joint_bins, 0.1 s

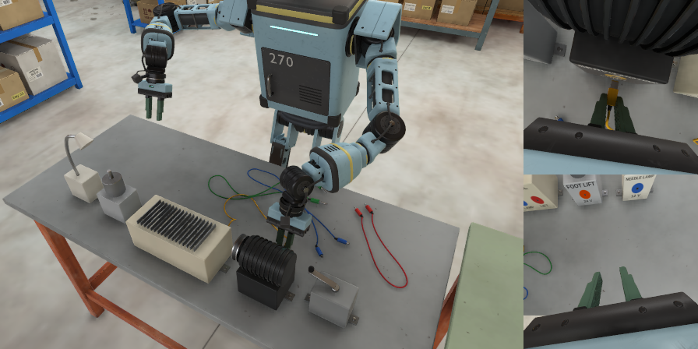R joints 44 83 -43 123 68 -65 31, 412 -400 177, 41 7 -91, 17 -99 0, 32. L joints 70 27 -66 64 51 -70 35, 627 238 53, 33 0 -94, 0 -100 0, 14. Torso joints 508. Base. Camera 1232 527 911, -65 -38 -66, -49 87 -1

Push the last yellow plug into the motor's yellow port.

128 128 128 128 128 128 128 75 129 125 128 122 129 129 125 1 128 128 128 128
